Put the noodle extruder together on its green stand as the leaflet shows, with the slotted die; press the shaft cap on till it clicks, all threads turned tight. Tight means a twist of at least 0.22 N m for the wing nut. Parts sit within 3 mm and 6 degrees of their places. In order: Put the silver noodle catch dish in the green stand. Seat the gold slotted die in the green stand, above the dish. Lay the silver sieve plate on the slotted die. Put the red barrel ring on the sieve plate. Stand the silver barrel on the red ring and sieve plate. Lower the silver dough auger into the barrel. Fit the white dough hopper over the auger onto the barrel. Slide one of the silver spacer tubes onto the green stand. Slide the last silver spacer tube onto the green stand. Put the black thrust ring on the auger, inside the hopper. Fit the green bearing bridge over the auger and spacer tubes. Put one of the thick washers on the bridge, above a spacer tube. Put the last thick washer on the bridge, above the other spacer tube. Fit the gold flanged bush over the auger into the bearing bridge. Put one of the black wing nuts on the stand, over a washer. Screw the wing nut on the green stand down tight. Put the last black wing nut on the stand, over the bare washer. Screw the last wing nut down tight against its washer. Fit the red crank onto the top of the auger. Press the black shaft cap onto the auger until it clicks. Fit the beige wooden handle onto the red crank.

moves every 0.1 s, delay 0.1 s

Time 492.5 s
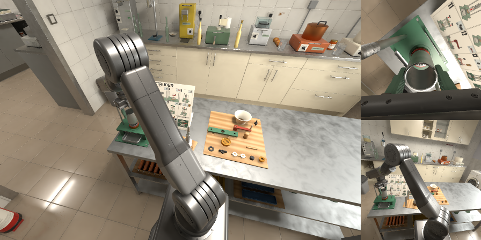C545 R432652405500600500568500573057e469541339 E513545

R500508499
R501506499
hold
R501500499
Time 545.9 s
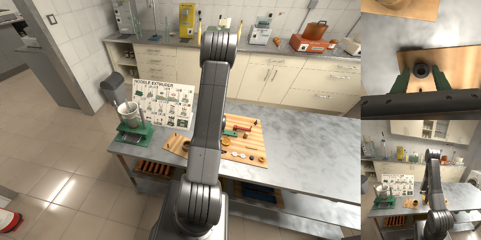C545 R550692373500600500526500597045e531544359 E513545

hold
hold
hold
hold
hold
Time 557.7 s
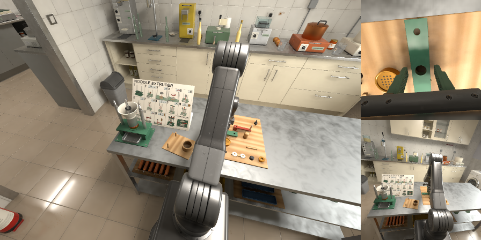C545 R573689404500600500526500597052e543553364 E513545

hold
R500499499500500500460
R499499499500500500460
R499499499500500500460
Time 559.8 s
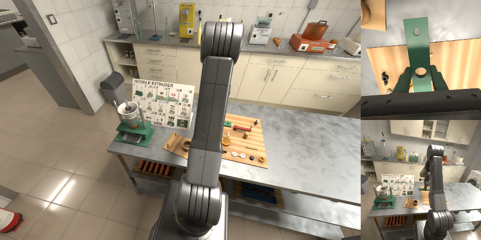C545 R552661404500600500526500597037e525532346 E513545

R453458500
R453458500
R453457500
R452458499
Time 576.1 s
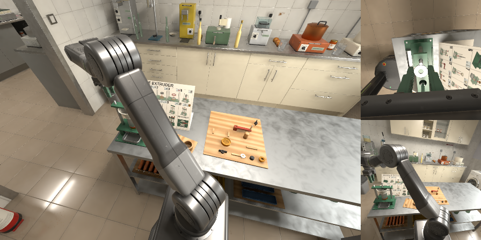C545 R413618410500600500522500597027e465541335 E513545

hold
hold
hold
R501509499
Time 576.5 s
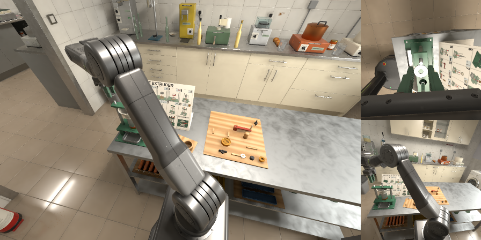C545 R413618410500600500522500597027e465541335 E513545

R501518499
R501520499
R501516499
R501512499
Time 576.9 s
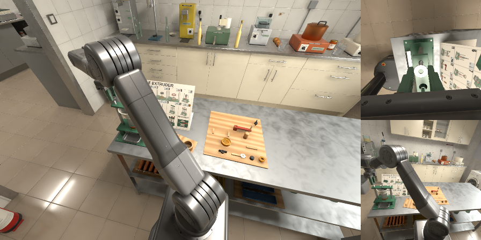C545 R413626410500600500522500597027e464542336 E513545

R501509499
R501504499
hold
R501499499
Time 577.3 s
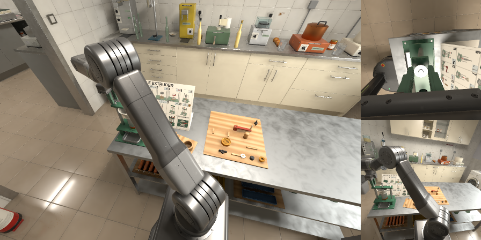C545 R413629410500600500522500597027e464543337 E513545

hold
R501500499
R501503499
R501507499
R501510499
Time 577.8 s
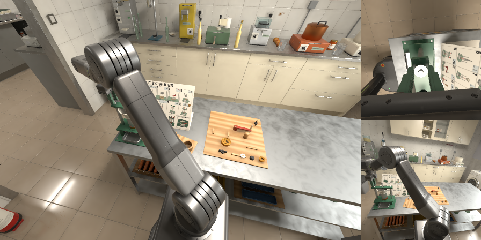C545 R413631410500600500522500597027e463543337 E513545

R501509499
R501505498
hold
hold
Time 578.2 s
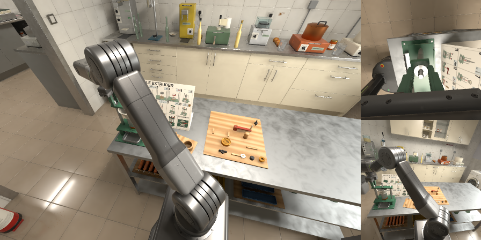C545 R413633410500600500522500597027e463544337 E513545

hold
R501500499500500500510
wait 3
R500500499
hold
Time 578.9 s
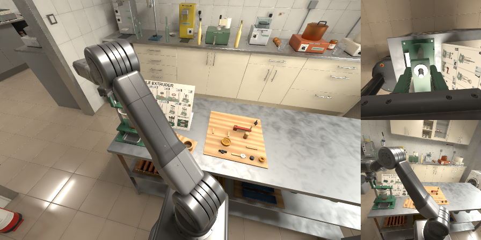C545 R413633410501600500522500597037e463544337 E513545

hold
hold
R501489499
R501477499
R505465498
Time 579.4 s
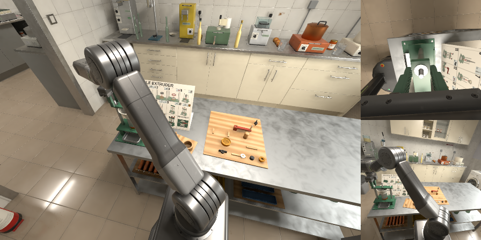C545 R413630410500600500522500597037e464543336 E513545

R511460496
R522465493
R534476490
R546487487
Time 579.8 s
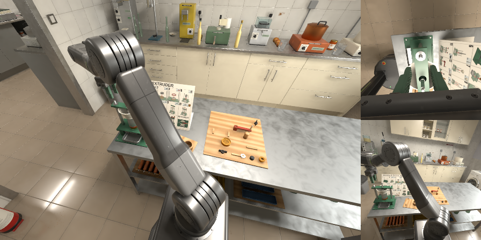C545 R420616408500600500522500597037e472535331 E513545

R556496484
R561500483500501499500
R562501482
R562502482
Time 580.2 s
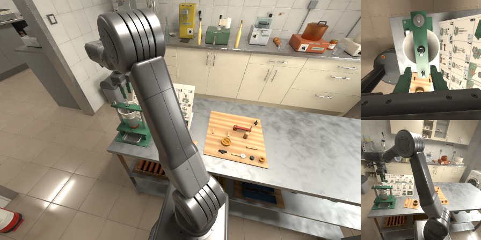C545 R444614401500600500523500597037e487524323 E513545

R562502483
R562503483
R561505483500501500500
R561507483
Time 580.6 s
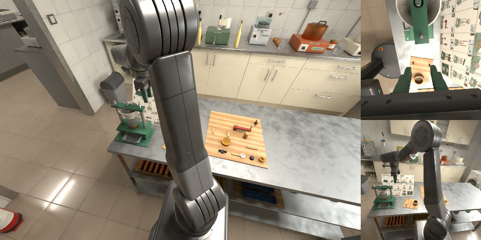C545 R471616394500600500523500597037e500517314 E513545

R561510483
R561512483
R561514483
R560517483
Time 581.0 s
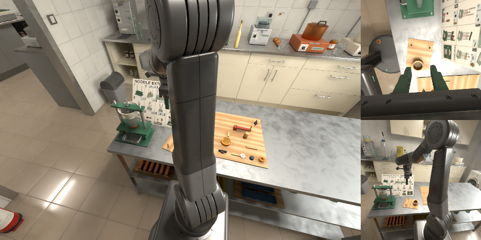C545 R497621387500600500524500597037e509514308 E513545

R559520484
R558522485
R557524485500501499500
R556526485
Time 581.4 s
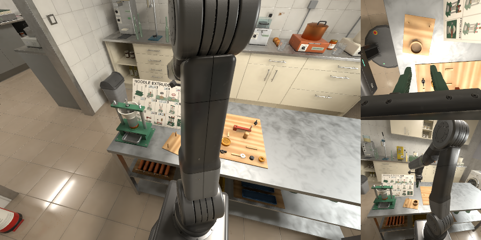C545 R522630380499600500524500597037e515514308 E513545

R555528485
R555530486
R554532486
R554533486
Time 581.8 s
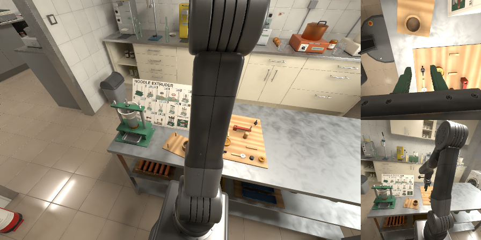C545 R546643373499600500525500597037e523517317 E513545

R554532486
R554532486500501499500
R553533486
R553533486
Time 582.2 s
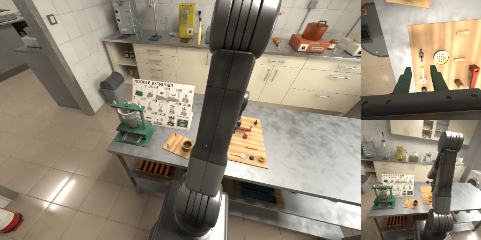C545 R569657367499600500526500597037e537523328 E513545

R552532486
R546531488
R537529491
R523527494
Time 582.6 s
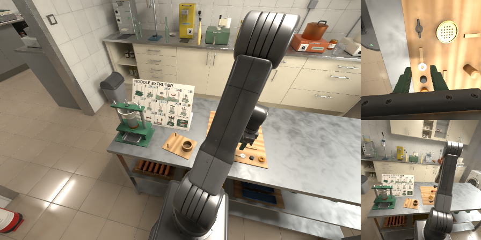C545 R589671361499600500526500597037e554533336 E513545

R510523498
R502513499
hold
hold
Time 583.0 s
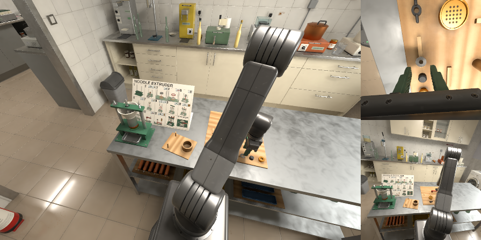C545 R594679360500600500526500597037e558537339 E513545

hold
R499500500
hold
R499500500
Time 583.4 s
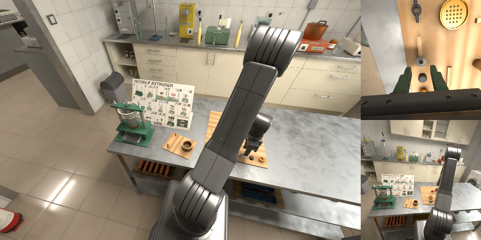C545 R594679360500600500526500597037e558537339 E513545

R498500500
hold
hold
hold
R499510500
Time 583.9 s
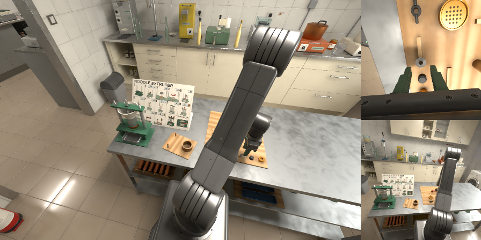C545 R593679360500600500526500597037e558537340 E513545

R499521500
R499526499
R499523499
R499513499
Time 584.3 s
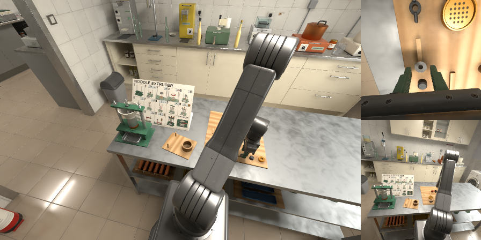C545 R593688360500600500526500597037e562544346 E513545

hold
R499499499
R499500499500500500486
hold
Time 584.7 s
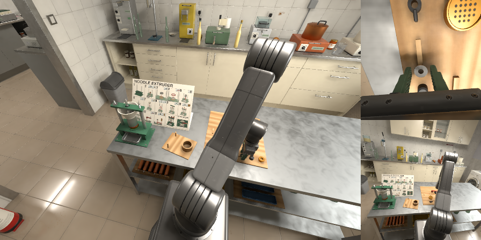C545 R593690360500600500526500597037e563545346 E513545

hold
hold
hold
hold
hold
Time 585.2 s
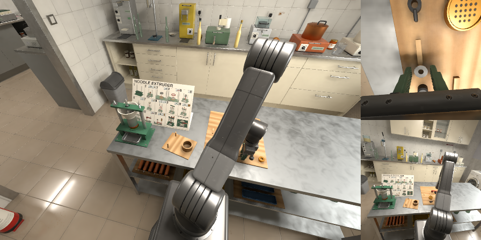C545 R593690360500600500526500597027e563545346 E513545

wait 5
R500498499
hold
hold
hold
R498489499
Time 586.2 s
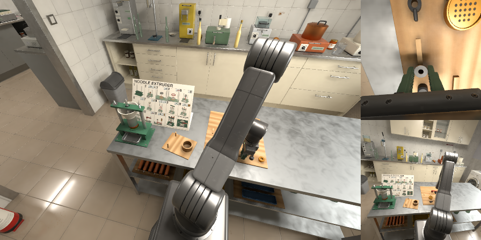C545 R594690360500600500526500597027e563545346 E513545

R497476499
R491465501
R483460504
R472463507
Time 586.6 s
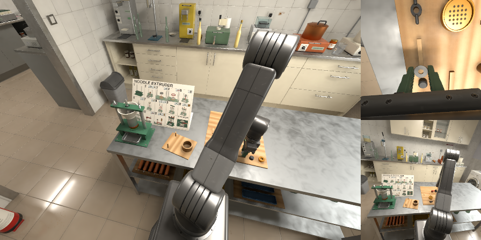C545 R591679361500600500526500597027e555535339 E513545

R462469510
R451474513
R444476515
R441477516
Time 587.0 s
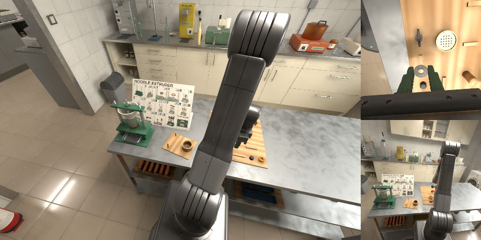C545 R573666366501600500526500597027e538526333 E513545

R441477516500499501500
R441478516
R441478516
R440477516
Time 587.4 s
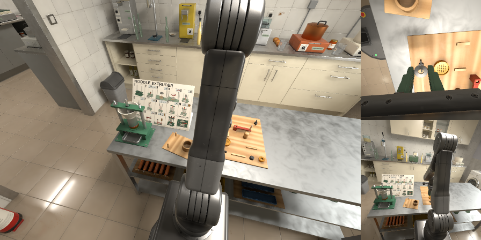C545 R548656373501600500525500597027e522520326 E513545

R440477516
R441477516
R442477516500499501500
R441478516
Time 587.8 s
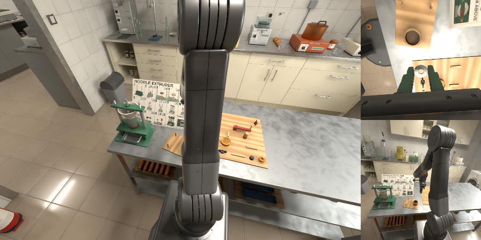C545 R522646380501600500525500597027e512518319 E513545

R441478517
R441477517
R441477517
R441478517
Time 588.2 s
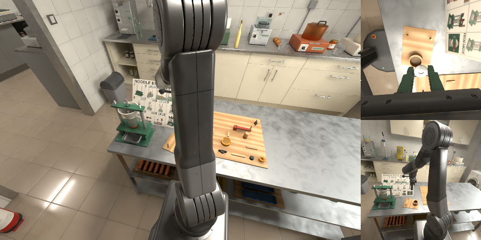C545 R497636388501600500524500597027e504518317 E513545

R441478517500499501500
R441477517
R442477516
R444478515
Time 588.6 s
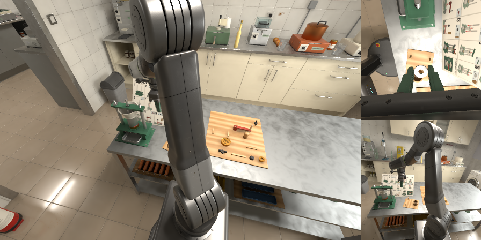C545 R471626395501600500523500597027e495520320 E513545

R448480514
R460484511
R474489507
R488494503
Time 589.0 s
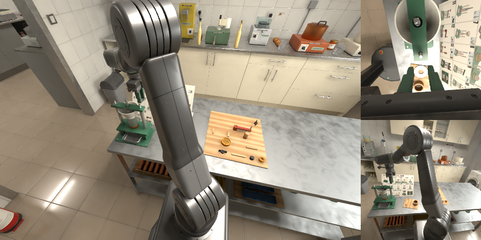C545 R451619401501600500523500597027e487524324 E513545

hold
hold
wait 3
R502499499
hold
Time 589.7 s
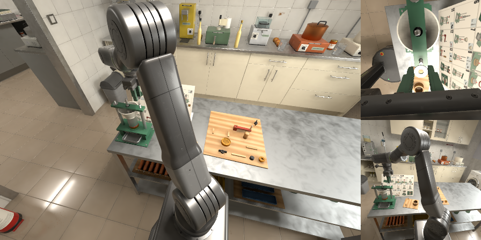C545 R449618401500600500523500597027e487524324 E513545

R502500499
hold
R501499499
R501500499
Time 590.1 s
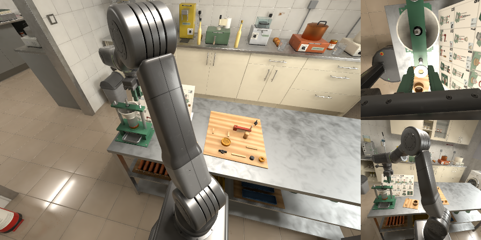C545 R449618401500600500523500597027e487524324 E513545

R501509499500499500500
R501518498500499499500
R501519499
R501516499
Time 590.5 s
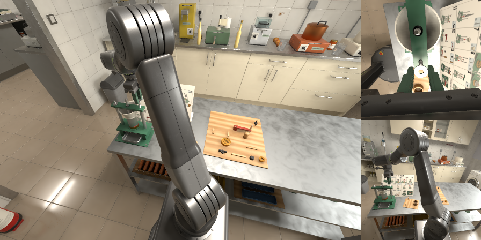C545 R450624401501600499522500597027e485526326 E513545

R501512499
R501509498
R501505499
hold
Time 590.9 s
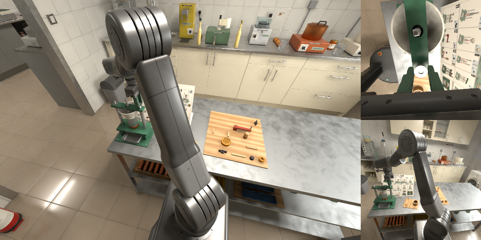C545 R450629401501600500522500597027e484527327 E513545

hold
hold
R501503499
R501508498
R501510498
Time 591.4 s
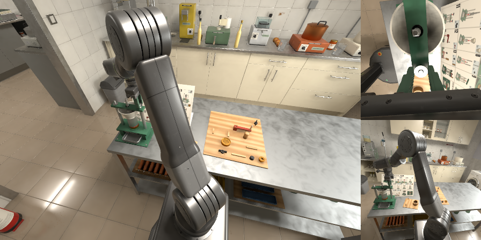C545 R450631401501600500522500597027e484527328 E513545

R501510499
R501506499
hold
hold
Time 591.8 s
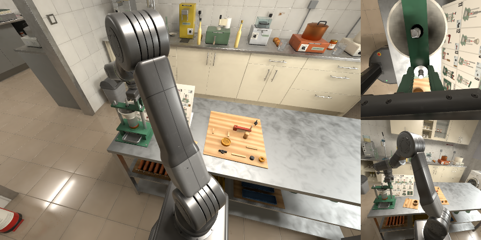C545 R449633401501600500522500597027e483528329 E513545

R501500499500500500510
hold
hold
hold
hold
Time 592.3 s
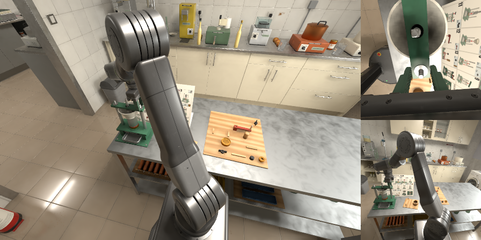C545 R450633401501600500522500597037e483528329 E513545

hold
R501489499
R502477499
R505465497
R510461496
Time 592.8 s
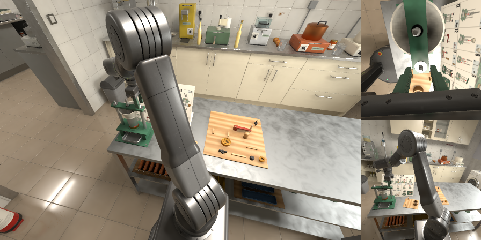C545 R450625401501600500522500597037e486525326 E513545

R521470493500501500500
R532485490500502500505
R544500487500503500500
R553510485500503500500
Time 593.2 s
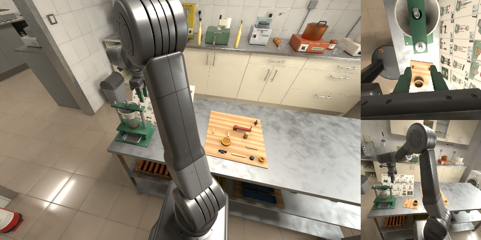C545 R463618397501600500525500597037e494520319 E513545

R559515483500503500500
R560517483500503500500
R560517482500503500500
R560517482500503499500
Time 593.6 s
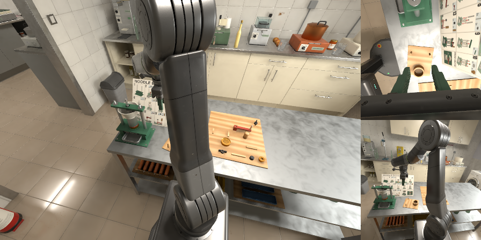C545 R489625390500600500529500596042e504517314 E513545

R561517483500503499500
R561517483500503500500
R560517483501503500500
R560517483500503499500
